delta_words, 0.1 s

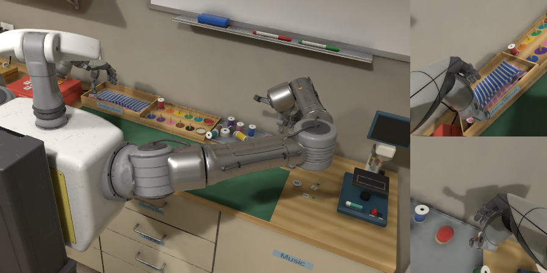R 350 746 1187, 8 99 10, 60 -13 79, 41, tips 14 22 135, 25 80 136, 7 80 135, -11 81 132. L -365 732 1403, 8 99 11, -60 14 -79, 77, tips 11 -4 134, 25 -97 135, 6 -98 135, -12 -98 131. Base. Camera 851, 4 56 83, 100 -7 0

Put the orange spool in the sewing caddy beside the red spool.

R right 36 down 11 near 7 tipaway 0 open 1t500500500i500500500m500500500r500500500 L right 0 close 1t500499499i500500500m500500500r500500500 B500500500
